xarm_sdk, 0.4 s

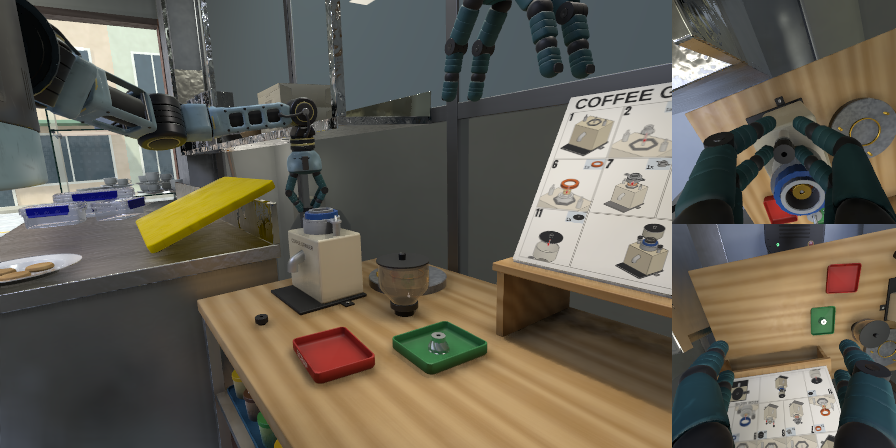R 564 -78 389, 0 0 -100, 0 100 0, 112, tips 19 -66 131, 19 66 131, -19 66 131, -19 -66 131. L 522 516 205, 2 8 -100, 98 -21 1, 16, tips 19 17 131, 19 -16 131, -19 -18 131, -19 19 132. Base. Camera 256 -387 324, 35 92 -18, 93 -36 -6
right.set_servo_cartesian([564.2, -78.1, 389.1, -179.9, -0.1, 180.0])
right.set_gripper_position(850)
right.move_thumb(18.6, -65.8, 131.2)
right.move_index(18.6, 65.7, 131.2)
right.move_middle(-18.6, 65.7, 131.2)
right.move_ring(-18.6, -65.7, 131.2)
left.set_servo_cartesian([521.7, 515.8, 205.3, 179.6, -4.8, 77.8])
left.set_gripper_position(124)
left.move_thumb(18.7, 16.6, 131.0)
left.move_index(18.6, -15.9, 130.8)
left.move_middle(-18.6, -18.5, 131.5)
left.move_ring(-18.6, 19.3, 132.1)
base.move(0.0, 0.0, 0.0)

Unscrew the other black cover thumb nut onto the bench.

right.set_servo_cartesian([564.5, -78.0, 389.0, -179.8, -0.1, 180.0])
left.set_servo_cartesian([505.6, 511.3, 205.4, 179.7, -4.7, 133.8])
left.set_gripper_position(133)
left.move_thumb(18.7, 16.3, 131.3)
left.move_index(18.6, -16.4, 131.0)
left.move_middle(-18.6, -14.8, 130.9)
left.move_ring(-18.6, 13.7, 129.9)
base.move(-0.1, 0.0, 0.0)
